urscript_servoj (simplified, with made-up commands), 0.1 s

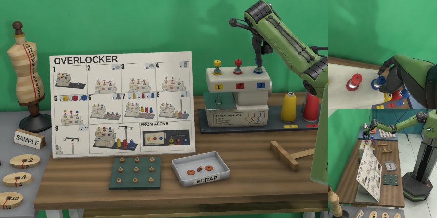R joints 44 43 72 -101 54, 543 -581 242, 0 0 -100, 17 -99 0, 12, tips 4 28 125, 27 67 126, 7 44 70, -10 41 63. Torso joints 770. Base. Camera -72 757 856, 54 -69 -48, -80 -60 -3
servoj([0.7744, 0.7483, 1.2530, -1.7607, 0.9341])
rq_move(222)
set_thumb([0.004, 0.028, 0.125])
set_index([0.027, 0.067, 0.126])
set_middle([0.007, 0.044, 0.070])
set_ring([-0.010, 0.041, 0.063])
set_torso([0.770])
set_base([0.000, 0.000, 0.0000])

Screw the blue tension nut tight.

servoj([0.7742, 0.7491, 1.2522, -1.7597, 0.9341])
rq_move(254)
set_thumb([0.002, 0.038, 0.124])
set_index([0.029, 0.057, 0.124])
set_base([0.000, 0.000, -0.0002])
